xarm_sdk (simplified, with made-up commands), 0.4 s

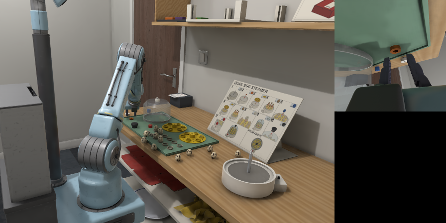R 434 503 42, 19 44 -88, -91 42 1, 33. Base. Camera -207 -810 514, 53 80 -30, 84 -54 4
arm.set_servo_cartesian([434.3, 502.9, 42.3, 179.3, 28.8, -115.2])
arm.set_gripper_position(391)
base.move(0.0, 0.0, 0.0)

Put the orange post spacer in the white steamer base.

arm.set_servo_cartesian([433.1, 501.5, 22.9, 179.3, 28.8, -118.4])
arm.set_gripper_position(297)
